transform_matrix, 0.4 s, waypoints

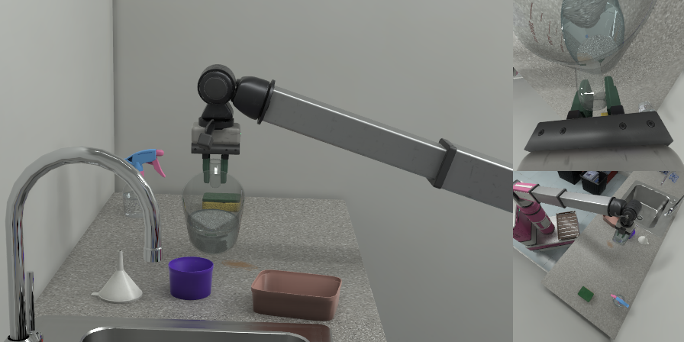R 756 -786 192, -3 -4 -100, 74 -67 0, 22. Camera 1854 464 601, -68 -70 -23, -72 69 3
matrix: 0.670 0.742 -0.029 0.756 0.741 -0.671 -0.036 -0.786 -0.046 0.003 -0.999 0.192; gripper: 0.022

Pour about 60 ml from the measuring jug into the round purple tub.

matrix: 0.722 0.692 -0.027 0.767 0.691 -0.722 -0.025 -0.808 -0.036 -0.001 -0.999 0.181; gripper: 0.000
